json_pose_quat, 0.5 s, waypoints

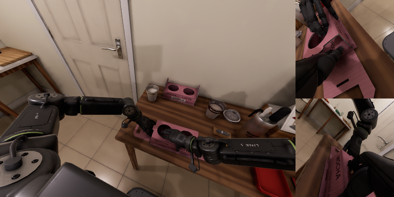R 386 21 49, 14 26 -96, 25 93 29, 81, tips 15 -11 103, 12 84 105, 3 91 105, -11 90 102, -24 88 86. L 415 180 5, -3 16 -99, -21 96 17, 26, tips 47 -87 62, 22 -120 81, 6 -131 82, -15 -122 82, -40 -102 71. Base. Head 22 45. Camera 128 31 599, 65 27 -71, 38 -93 0
{"right": {"position": [0.386, 0.021, 0.049], "rotation": [0.055, 0.135, 0.980, 0.138], "gripper": 0.081, "thumb": [0.015, -0.011, 0.103], "index": [0.012, 0.084, 0.105], "middle": [0.003, 0.091, 0.105], "ring": [-0.011, 0.090, 0.102], "little": [-0.024, 0.088, 0.086]}, "left": {"position": [0.415, 0.180, 0.005], "rotation": [0.008, 0.106, -0.991, -0.084], "gripper": 0.026, "thumb": [0.047, -0.087, 0.062], "index": [0.022, -0.120, 0.081], "middle": [0.006, -0.131, 0.082], "ring": [-0.015, -0.122, 0.082], "little": [-0.040, -0.102, 0.071]}, "base": [0.000, 0.000, 0.000], "head": [0.388, 0.792]}

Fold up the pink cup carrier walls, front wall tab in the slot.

{"right": {"rotation": [0.060, 0.171, 0.974, 0.133], "gripper": 0.080, "index": [0.012, 0.085, 0.105], "middle": [0.003, 0.090, 0.105], "little": [-0.024, 0.088, 0.085]}, "left": {"position": [0.412, 0.197, 0.024], "rotation": [0.016, 0.125, -0.987, -0.104], "gripper": 0.022, "thumb": [0.046, -0.088, 0.063], "index": [0.022, -0.119, 0.082], "middle": [0.005, -0.122, 0.093], "little": [-0.035, -0.103, 0.071]}}
